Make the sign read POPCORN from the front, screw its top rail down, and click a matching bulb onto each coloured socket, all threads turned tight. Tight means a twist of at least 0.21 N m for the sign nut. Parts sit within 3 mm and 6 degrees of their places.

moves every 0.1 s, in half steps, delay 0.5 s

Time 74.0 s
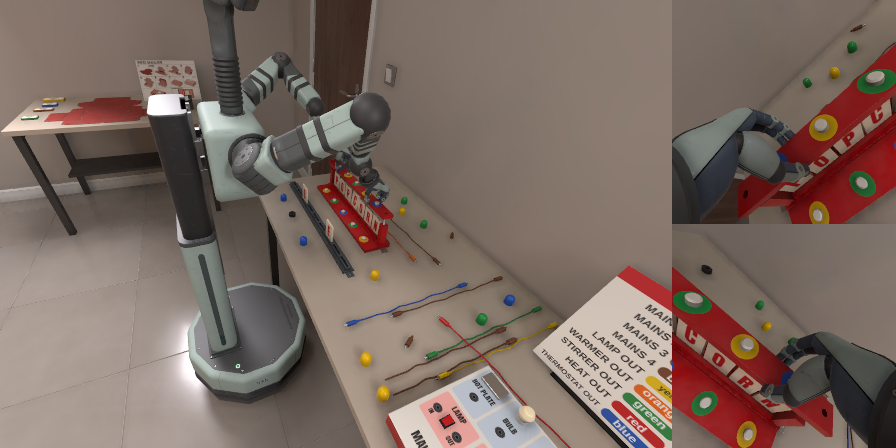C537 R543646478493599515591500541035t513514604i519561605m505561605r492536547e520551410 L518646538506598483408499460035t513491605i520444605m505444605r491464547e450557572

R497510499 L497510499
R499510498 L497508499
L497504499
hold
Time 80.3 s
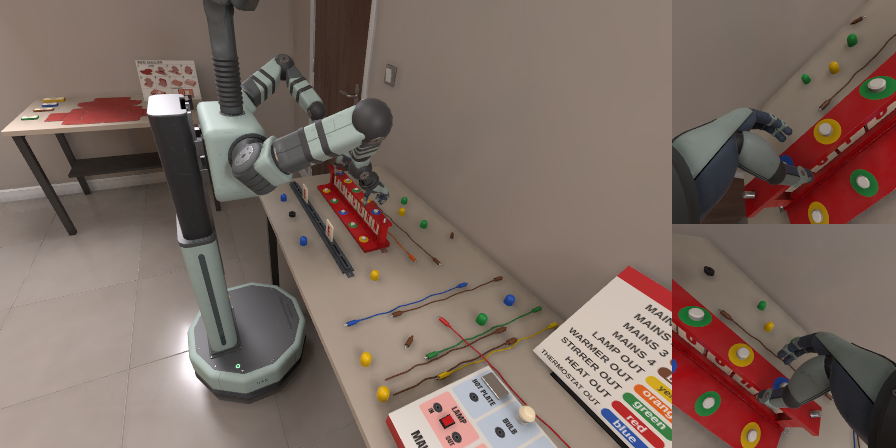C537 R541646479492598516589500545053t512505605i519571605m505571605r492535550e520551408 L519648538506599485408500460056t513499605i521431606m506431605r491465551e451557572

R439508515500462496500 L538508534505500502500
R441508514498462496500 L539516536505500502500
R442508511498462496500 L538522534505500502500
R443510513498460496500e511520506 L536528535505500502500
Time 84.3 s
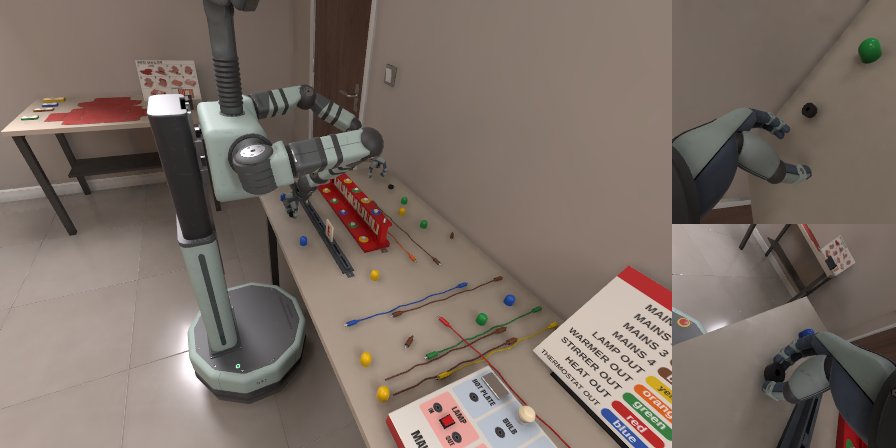C537 R468677496500600499444501583023t513519605i520555606m506554606r492534555e526581447 L559669569500600499408500460053t513494605i520429606m506428605r491466556e475583558

R536454483 L497498497
R557452472i499491497m500489495r500500498
R576454464r500500498
R584460458t501519495r500500498
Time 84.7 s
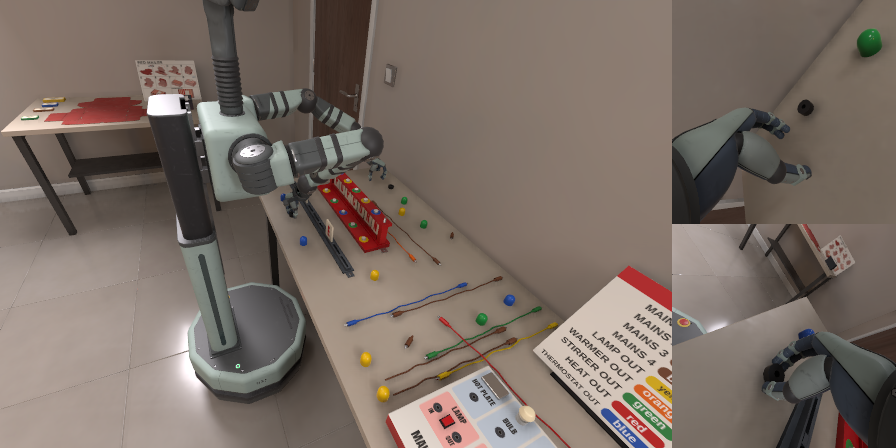C537 R468676496500600499443501583021t513519605i520553606m505553606r492534555e526579446 L559671569500600499408500460053t513494605i520429606m506428605r491466556e475585558

R591464458
R591466458i498491497r500500498
R589466458499500498500
R589466458
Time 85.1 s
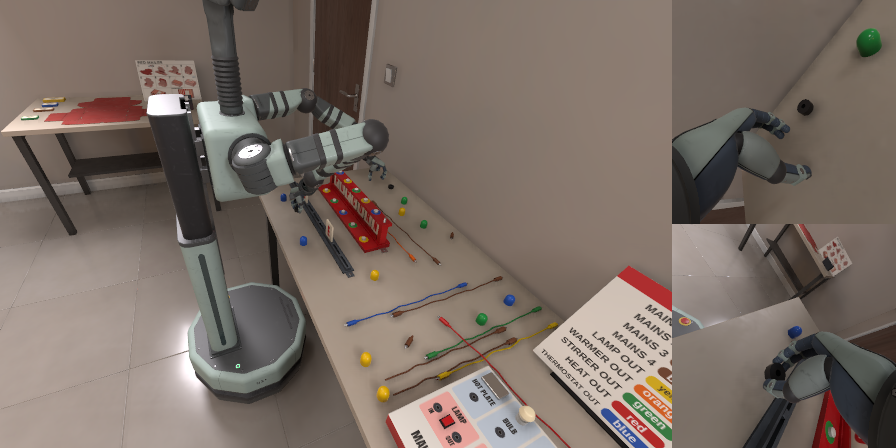C537 R478666492500600499444500583020t513520604i520552605m505553606r492534552e528569432 L559671569500600499408500460053t513494605i520429606m506428605r491466556e475585558

R589466458r500501498
R589466458
R589466458e487494458
R587466459
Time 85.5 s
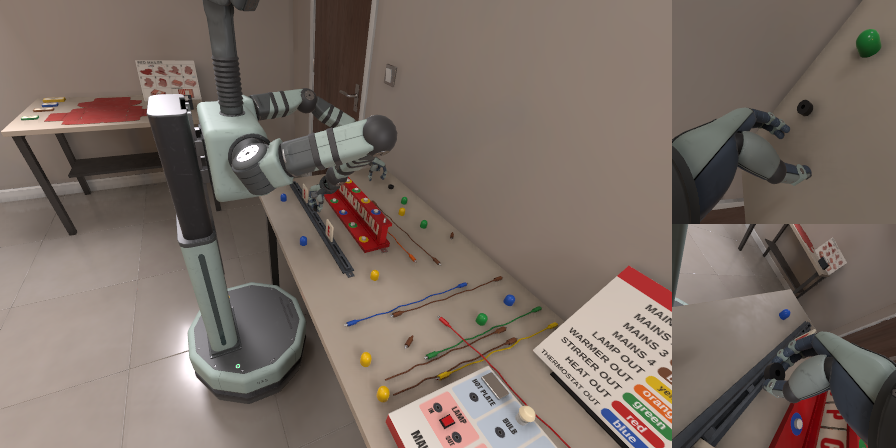C537 R497659483500600500444500583020t513520605i521552605m506553606r492534550e526562413 L559671569500600499408500460053t513494605i520429606m506428605r491466556e475585558

R587466459r500501499
R585464460
R586462462
R584462463
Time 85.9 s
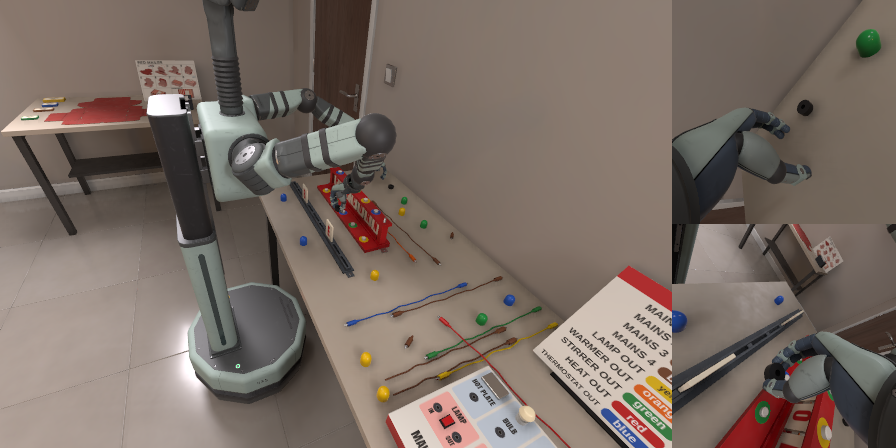C537 R517652474500600500444500583020t513520605i520552605m506553606r492535548e522558401 L559671569500600499408500460053t513494605i520429606m506428605r491466556e475585558

R576466464
R563470469
R536480483
R511492495
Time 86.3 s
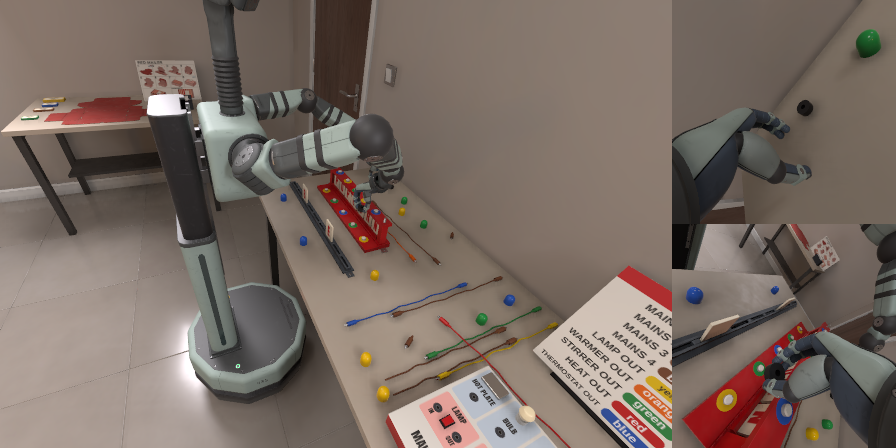C537 R536644466500600500444500583020t513520605i520552605m506553606r492536547e520556397 L559671569500600499408500460053t513494605i520429606m506428605r491466556e475585558

hold
hold
hold
hold
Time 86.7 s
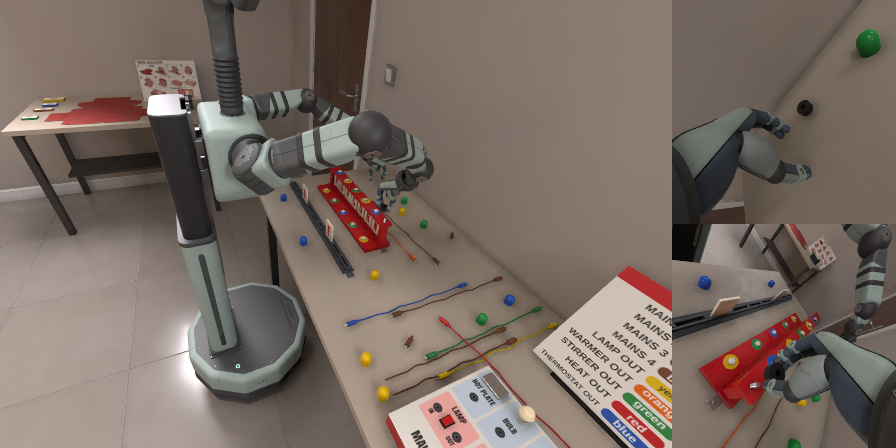C537 R552638458500600500444500583020t513520605i520552605m506553606r492536547e520555398 L559671569500600499408500460053t513494605i520429606m506428605r491466556e475585558

R496500502
R494500502
hold
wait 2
B503497500
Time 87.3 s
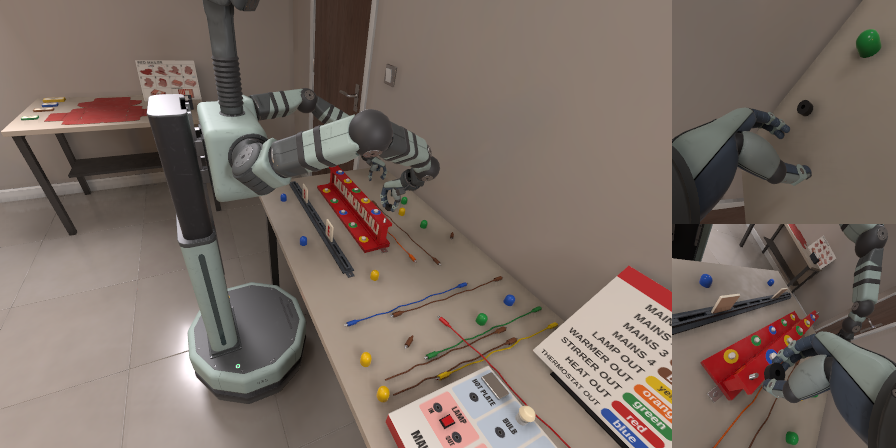C537 R553638458500600500444500583020t513520605i520552605m506553606r492536547e520555399 L559671569500600499408500460053t513494605i520429606m506428605r491466556e475585558

B513490500
Rt500519494m499490496 B525481500
B533474500
B534473500
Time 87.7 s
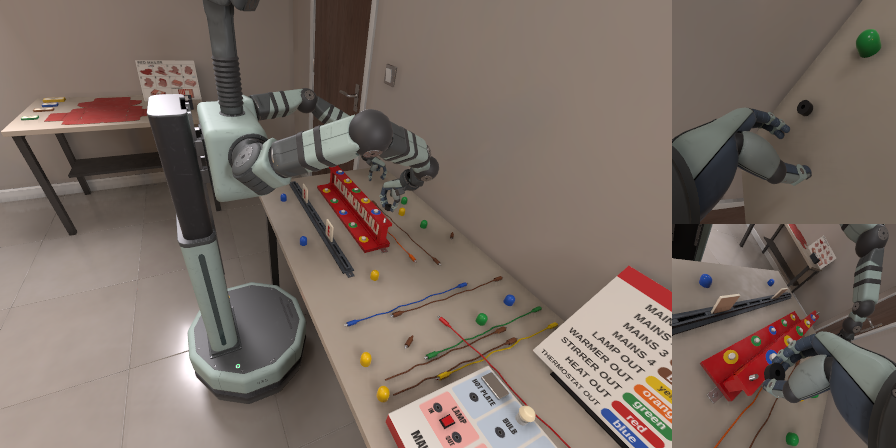C537 R552638459500600500444500583020t513520605i520552605m506553606r492536547e520555399 L559671569500600499408500460053t513494605i520429606m506428605r491466556e475585558

B527479500
B514489500
hold
hold
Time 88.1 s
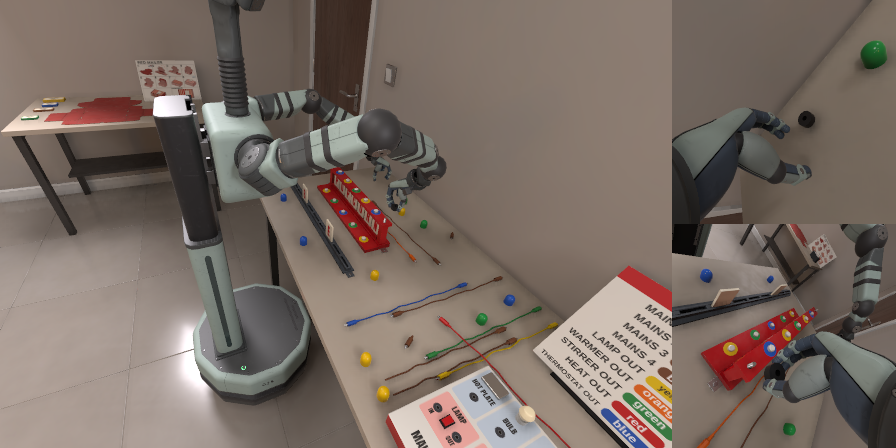C537 R563637456500600499444501583020t513520605i520552605m505553606r492536547e532556397 L569671567501600499408500460053t513494605i520429606m506428605r491466556e486585555

hold
hold
hold
hold
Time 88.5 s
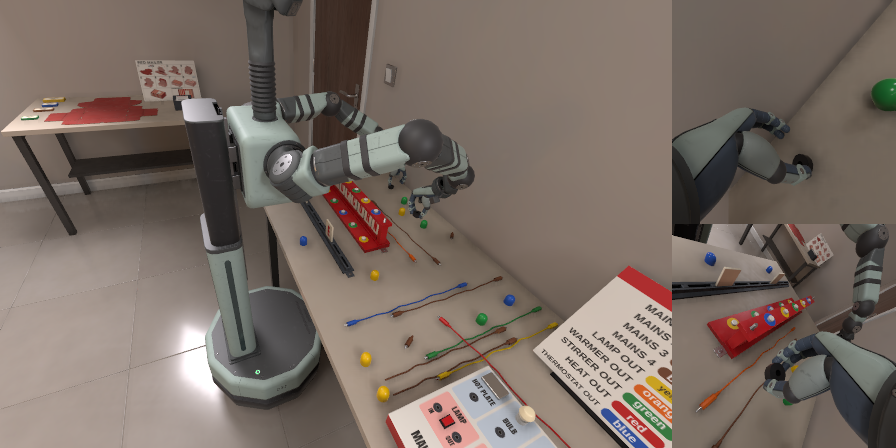C537 R573638453500600500444500583019t513520604i520552605m505553606r492536547e540555393 L580671564500600499408500460053t513494605i520429606m506428605r491466556e495584553

hold
hold
hold
L497506499m500501500
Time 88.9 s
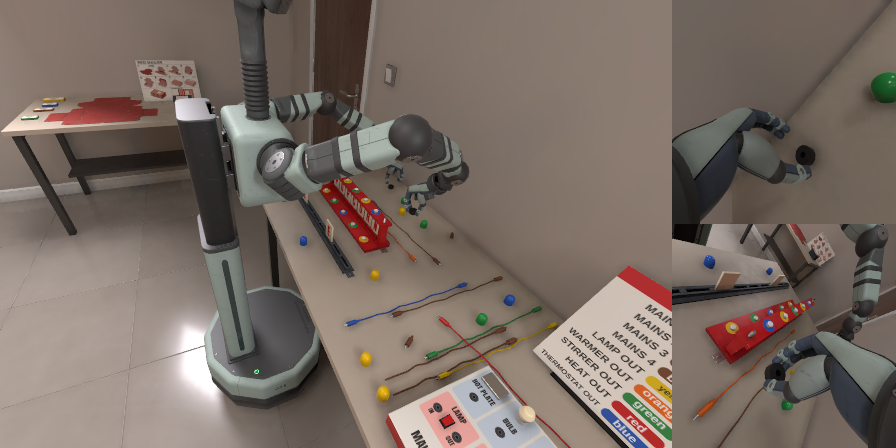C537 R572638454500600500444500583019t513520604i520552605m505553606r492536547e540555394 L579671564500600499408500460053t513494605i520429606m506428605r491466556e495585553

L497516499t499497500i500503500m500504500
L496522500t499496500i500504500m500505500
L496526500t500496500i500504500m500505500
L496524502t500496500i500504500m500505500
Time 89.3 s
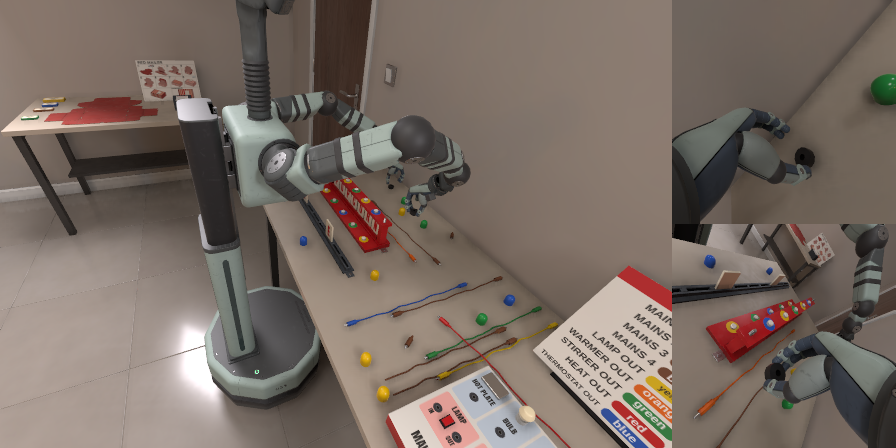C537 R572638454500600500444500583019t513520604i520552605m505553606r492536547e540555394 L579671564501600499408500460053t513494605i520429606m506428605r491466556e495584553

L496518502t500496500i500505500m500505500
L497510499t500496500i500505500m500505500
Lt500496500i500506500m500505500
Lt500496500i500506500m500505500
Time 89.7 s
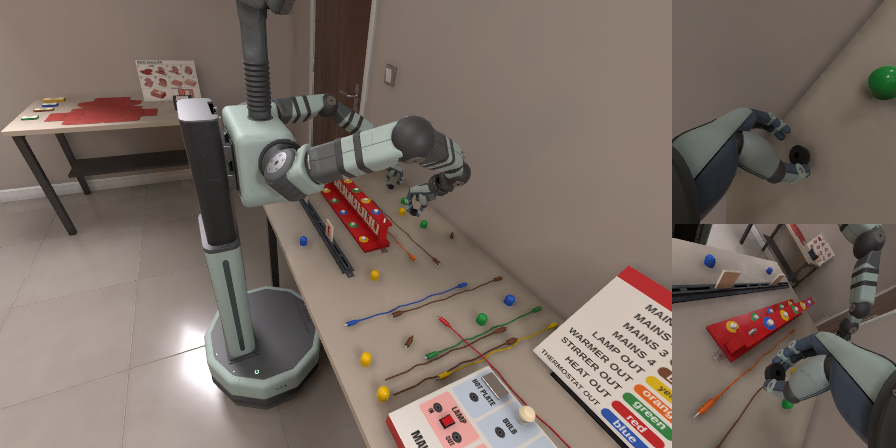C537 R572638454500600500444500583019t513520604i520552605m505553606r492536547e540555394 L579675564500600499408500460046t512491605i520432606m506433605r491466556e496588552

Lt500495500i500506500m500505500
Lt500495500i500506500m500505500
Lt500495500i500506500m500505500
Lt500495500i500506500m500505500
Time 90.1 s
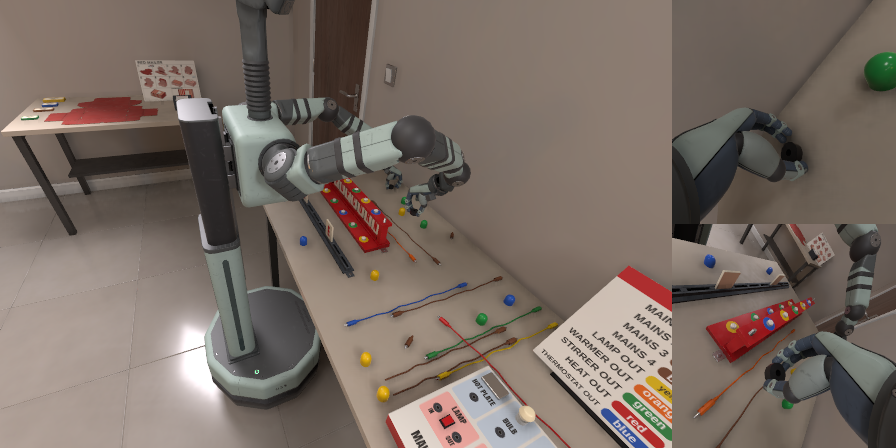C537 R572638454500600500444500583019t513520604i520552605m505553606r492536547e540555394 L579678564500600499408500460036t513486605i520438606m506439605r491466556e496590552

L496494500t500499500i500506500m500501500
L496474500500498500500i500506500
L494450500500494500500t500497499i500502499m500502499
L479430496500490500500t501489497i499503498m499505498r500500499
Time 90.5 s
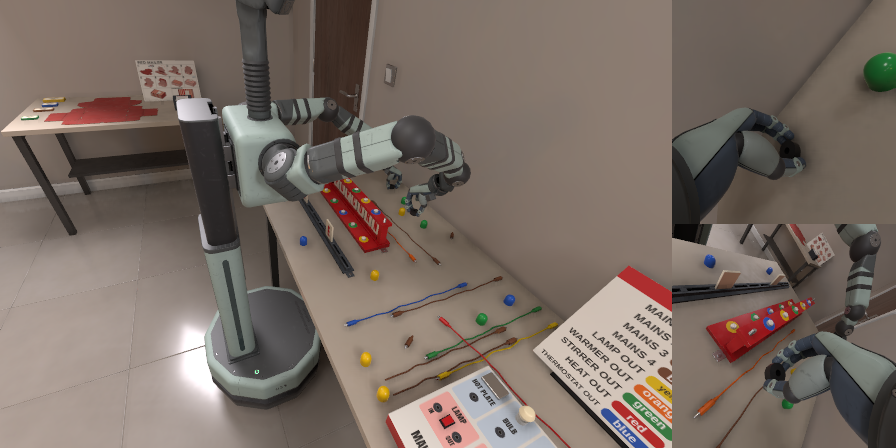C537 R572638454500600500444500583019t513520604i520552605m505553606r492536547e540555394 L579678564500600499408500460025t513481605i520445606m506444605r491466556e496590552

L460420493500486500500t501483496i499505497m499507497r500500497
L441418488500484500500i499506498
L427418485500482500500i499507498m500507498
L425418486500480500500t501485496m500508497r500500498
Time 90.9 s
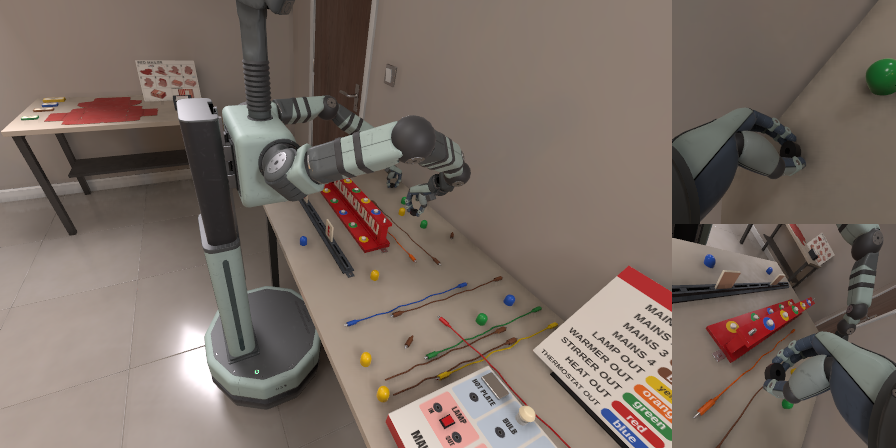C537 R572638454500600500444500583019t513520604i520552605m505553606r492536547e540555394 L578673564500600499409500458022t513482605i520450606m506445606r491466556e495586553

L429418486501480502500t502483495i499508497m500509496r500500498e456440514
L441424488499484503500t502482495i499509497m500510496r500500498
L452436490499488503500r500500498
L472462495r500500498
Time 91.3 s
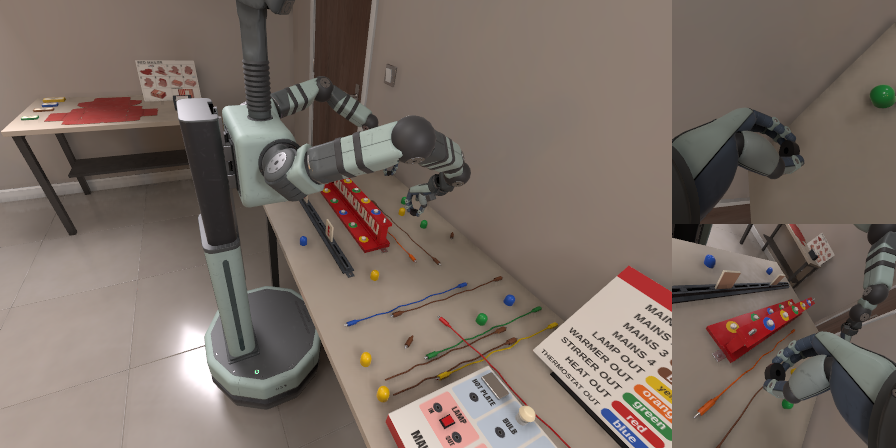C537 R572638454500600500444500583019t513520604i520552605m505553606r492536547e540555394 L567656562501600499415500448019t513479604i520449605m505446605r491466553e487569558

L490486498500498500500
Lr500499498
hold
hold
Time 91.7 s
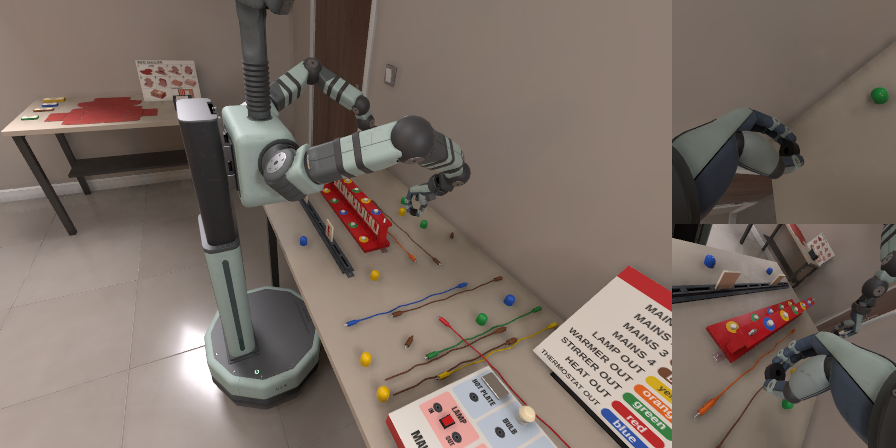C537 R572638454500600500444500583019t513520604i520552605m505553606r492536547e540555394 L555640559500600499422499438018t513479604i521450605m506446605r491466551e478556561

hold
Lr500499499 B497503500
B487511499
B475520498
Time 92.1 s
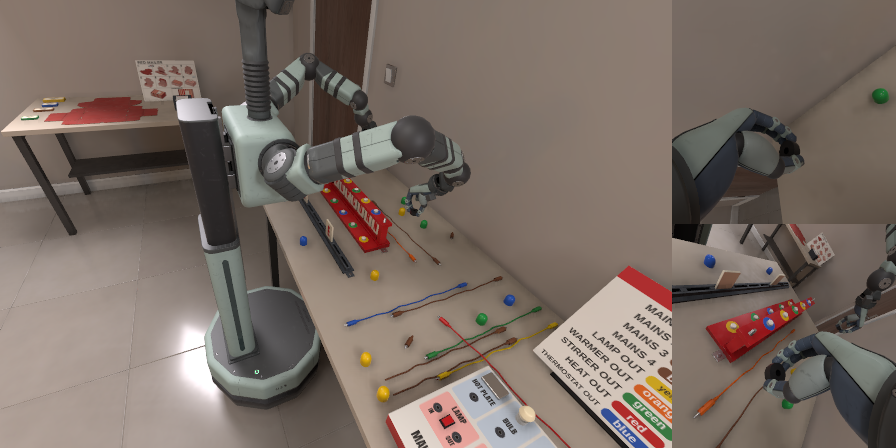C537 R572638454500600500444500583019t513520604i520552605m505553606r492536547e540555394 L554638559500600499422499437018t513479604i521450605m506446605r491465548e477555561

B468527498
B467527498
B473522498
B486512499
hold
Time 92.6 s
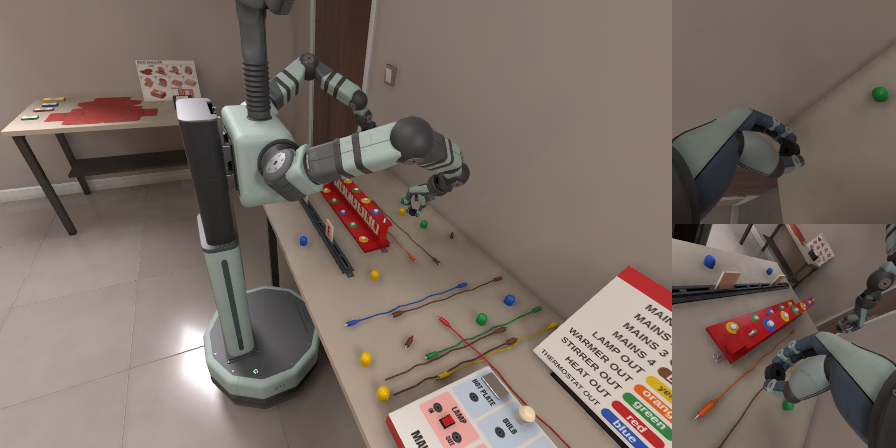C537 R569639454499600500444500583019t513520604i520552605m505553606r492536547e533555395 L551639559499600499422499437018t513479604i521450605m506446605r491464547e470555562

hold
hold
hold
hold
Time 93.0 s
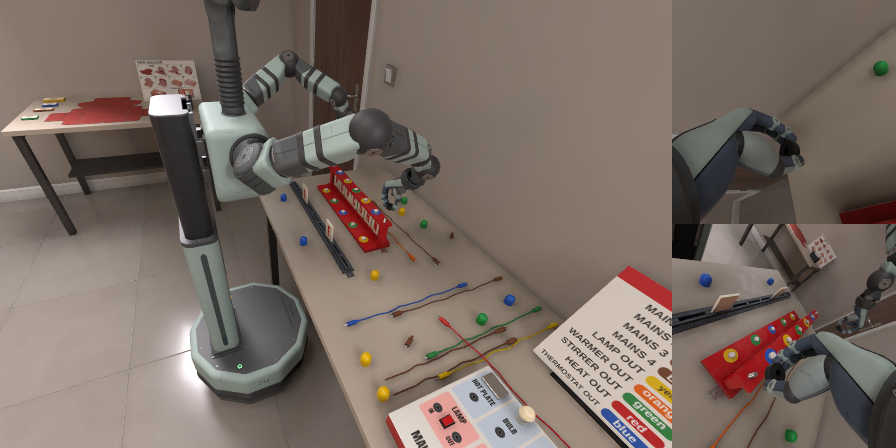C537 R550636459501600499444501583019t513520604i520552605m505553606r492536547e519556399 L532637564501600499422500438018t513479604i521450605m506446605r491464547e457556566

hold
Lt503482495
hold
hold
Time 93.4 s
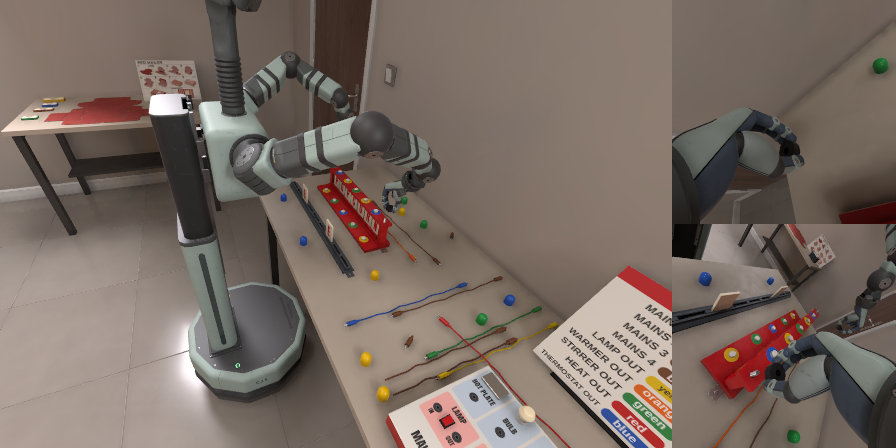C537 R554639458500600500444500583019t513520604i520552605m505553606r492536547e520555399 L536639563500600499422499438018t513479604i521450605m506446605r491464547e458555566

R496504500500494500500 L474500496500496500500
R494508500500488500500 L448498489500490500500
R494510502500484500500 L425496486500480500500
R497510503500484500500 L415494484500474500500
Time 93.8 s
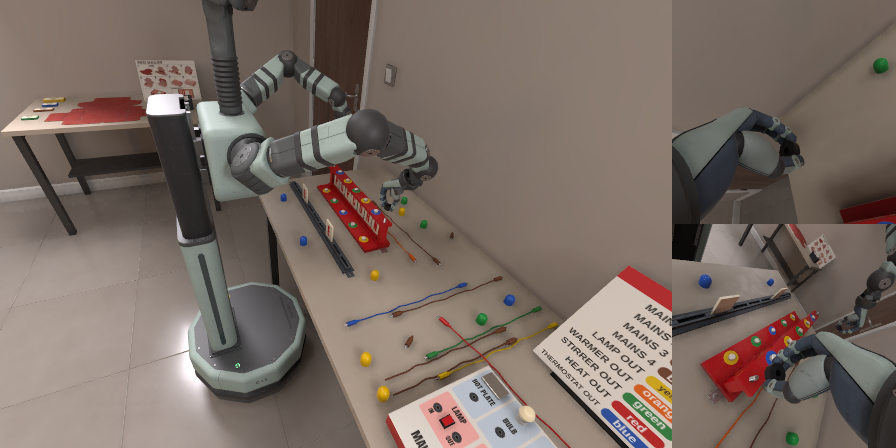C537 R552638458500600500444500583019t513520604i520552605m505553606r492536547e520555399 L534638564500600499422499438018t513479604i521450605m506446605r491464547e458555566

R498506501500484500500 L415494484500474500500
R498500501500486500500 L424500484500478500500
R498492501499484498500 L450518490500484500500
R497488499500482500500 L476534495500482500500
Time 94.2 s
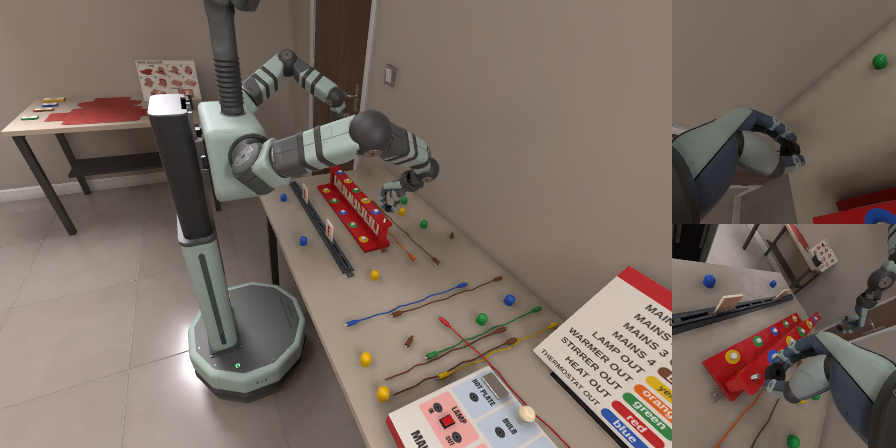C537 R552639458500600500440500580019t513520604i520552605m505553606r492536547e521556401 L527638562500600499425499434018t513479604i521450605m506446605r491464547e454553567

R500486500500482500500 L490528498498448501500e561492438
R500488500500484500500 L496510500499410503500e581470384
R499494498500484500500 L497496499503392501500e578472365
R498502496500486500500 L495496498502388499500e565498386
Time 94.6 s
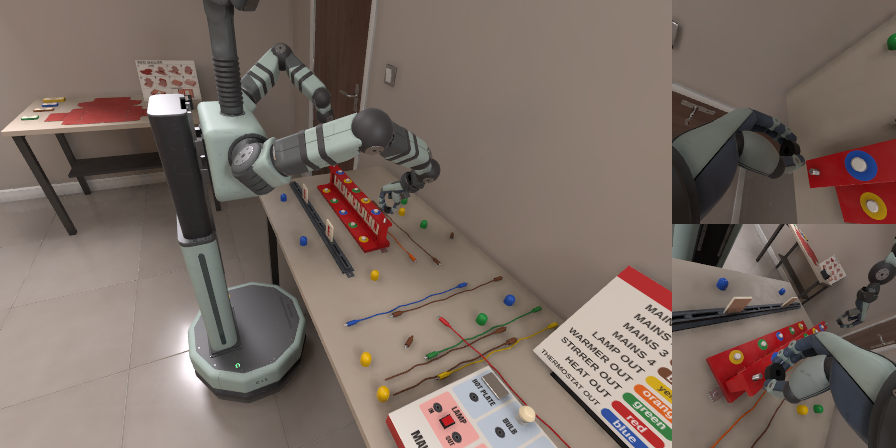C537 R552640459500600500431500572019t513520604i520552605m505553606r492536547e522556406 L511638559500600499438499421018t513479604i521450605m506446605r491464547e452550567

R496508500500486500500 L496498500501388497500e556522411
R496510502500484500500 L494500502499388498500e549538432
R497514503500486500500 L494502500498388501500e547550446
R496516502500482500500 L495500498498388501500e544560460
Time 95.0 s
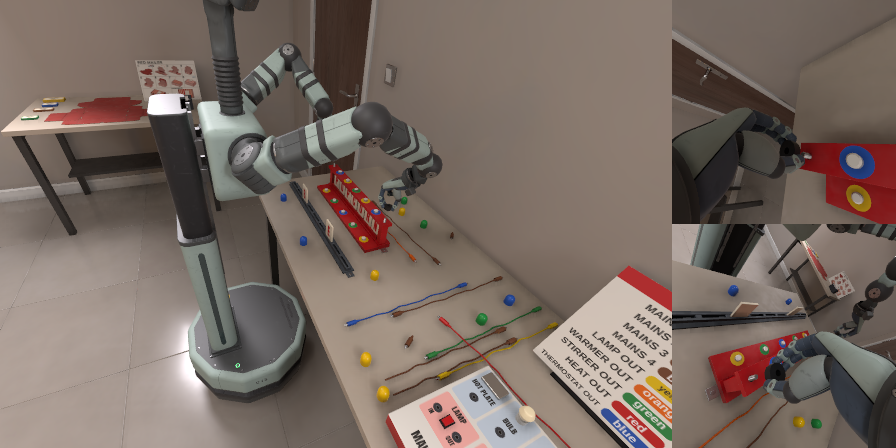C537 R552638459500600500422500562019t513520604i520552605m505553606r492536547e522554410 L509643559499600498481498402018t513479604i521450605m506446605r491464547e466546547

R497508499500448500500 L496500495500388500500e537564474
R496502500500412500500 L494500496499390498500
R495498504499394498500 L495500498497390499500e520554516
R495498504499390498500e477510622 L496500500497390499500e505540539
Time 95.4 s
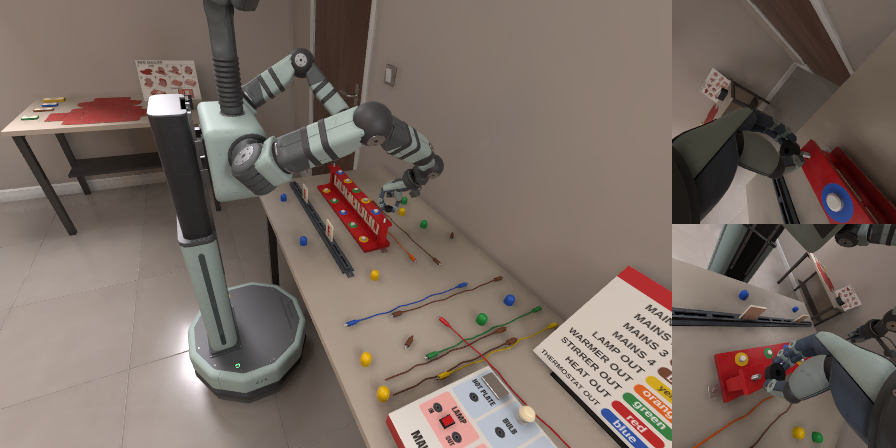C537 R552640458499600500415500553019t513520604i520552605m505553606r492536547e523555414 L508643559500600500560500420018t513479604i521450605m506446605r491464547e476552531

R496498500500388500500 L493498499500388500500e491522567
R496498495498390501500e464522611 L493498494500396500500e476510588
R496496500498432501500 L494498496498434501500e479504563
R496498500500476500500t501518495i498490497m500489495
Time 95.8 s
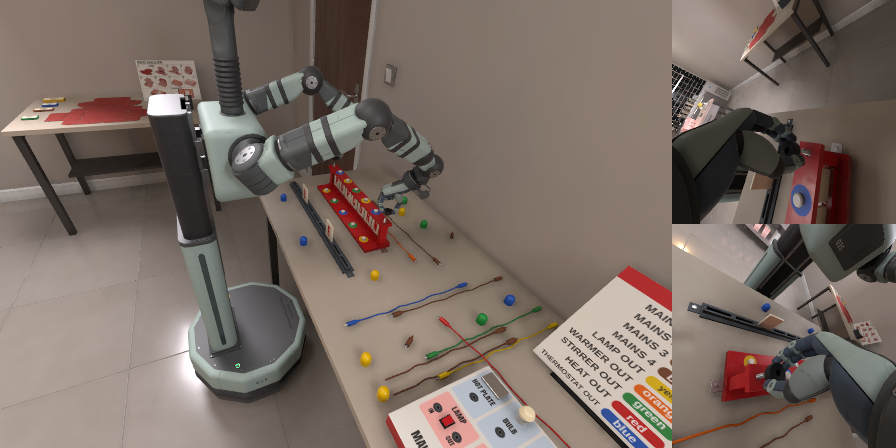C537 R552642458499600500400499509019t513520604i520552605m505553606r492536547e522555433 L508643558500600500600500490018t513479604i521450605m506446605r491464547e482564530

hold
hold
L498498496
hold
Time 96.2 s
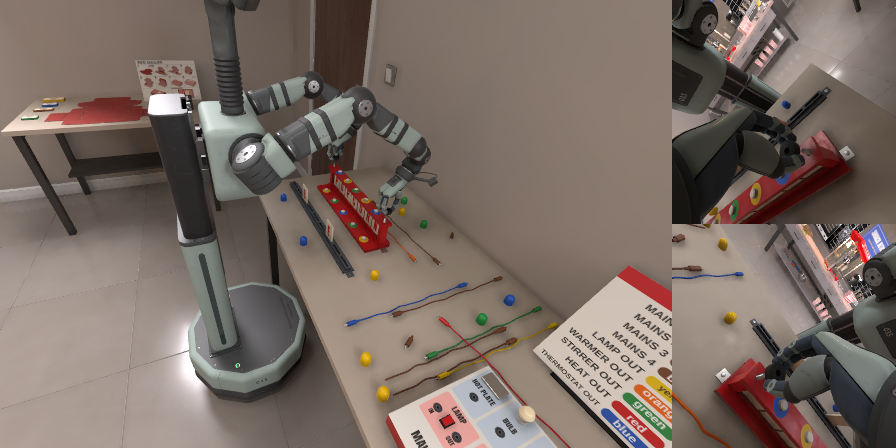C537 R552641458499600499422499438019t513520604i520552605m505553606r492536547e514557454 L508643558499600500578501563018t514479604i521450605m506446605r491464547e479566545

R494502500 L494502502499500498500
R490510498 L492508506497500497500
R490514496 L492512506
R494514496e508520503 L494514502497500499500
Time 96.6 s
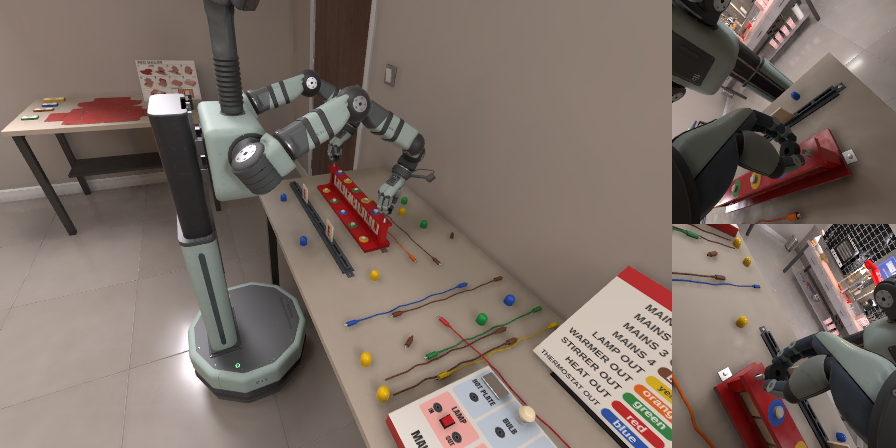C537 R552641458499600500425499434020t513520604i520552605m506553606r492536547e514557455 L508643558499600500576501566018t514479604i521450605m506446605r491464547e479566545

R497514499e513524499 L497514499
R497512499e511520500 L498512496
R497510499e509516501 L497510497
R497510499e508518499 L495508498e499504507
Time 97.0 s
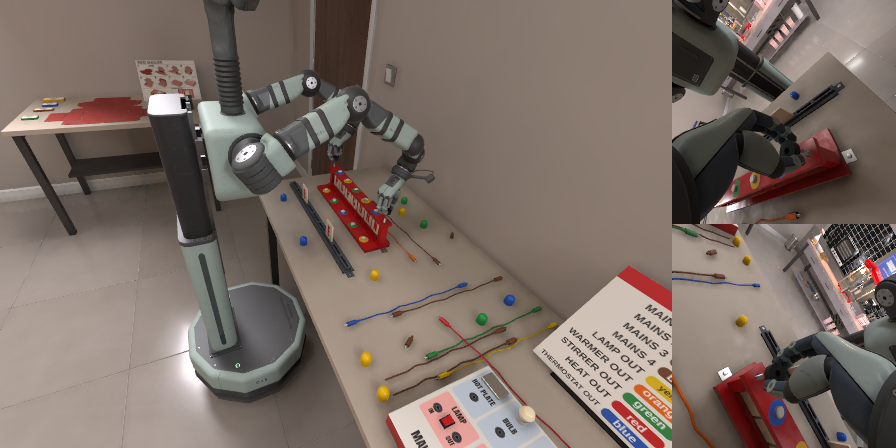C537 R551643458499600500425499434020t513520604i520552605m506552606r492536547e514558456 L508644559500600498576501566018t514479604i521450605m506446605r491464547e478567547

R497508499e508516499 L496508500
Re506510498
hold
hold
